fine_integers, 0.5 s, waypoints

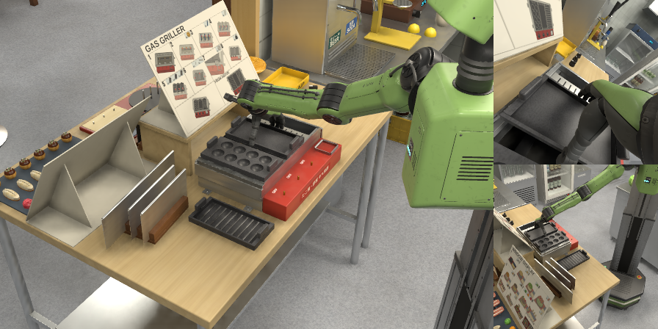R 413 -650 939, 3 2 -100, -52 -86 -3, 96, tips 15 -20 119, 21 114 119, 4 114 120, -12 115 117. Base. Camera 407 936 2008, 3 -80 -60, -100 -4 0
41301,-64965,93909,-30007,8365,-313,9600,1500,-2020,11885,2092,11355,11941,404,11424,12048,-1213,11533,11732,0,0,0

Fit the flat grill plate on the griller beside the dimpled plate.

41941,-64037,94617,-29199,8670,325,9600,1502,-2030,11834,2084,11391,11901,408,11419,12054,-1219,11528,11738,0,0,-4
